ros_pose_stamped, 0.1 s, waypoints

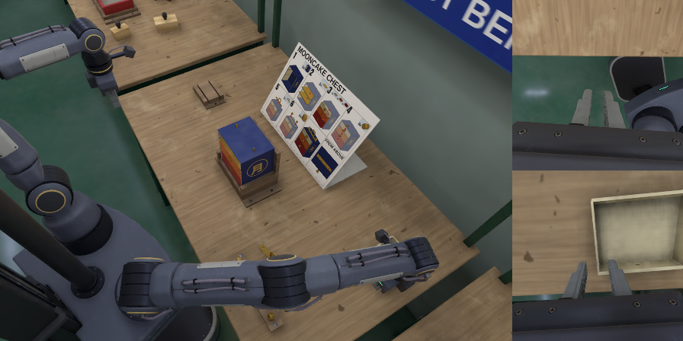R 487 -629 53, 2 7 -100, 95 -32 0, 30. L 362 268 261, 0 0 -100, -42 -91 -1, 16. Base. Camera 27 -556 1023, 44 36 -82, 64 -77 0
right_pose: {position: {x: 0.4869, y: -0.6287, z: 0.0528}, orientation: {x: -0.811, y: -0.584, z: -0.029, w: 0.020}}
right_gripper: {position: 0.0301}
left_pose: {position: {x: 0.3625, y: 0.2683, z: 0.2606}, orientation: {x: -0.977, y: 0.214, z: 0.000, w: 0.003}}
left_gripper: {position: 0.0161}
base: {forward: 0.0000, left: 0.0000, turn_left: 0.000}

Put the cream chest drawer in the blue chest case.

right_pose: {position: {x: 0.4865, y: -0.6285, z: 0.0399}, orientation: {x: -0.811, y: -0.584, z: -0.029, w: 0.019}}
left_pose: {position: {x: 0.3626, y: 0.2681, z: 0.2606}, orientation: {x: -0.977, y: 0.211, z: 0.000, w: -0.001}}
base: {forward: 0.0001, left: -0.0004, turn_left: 0.001}
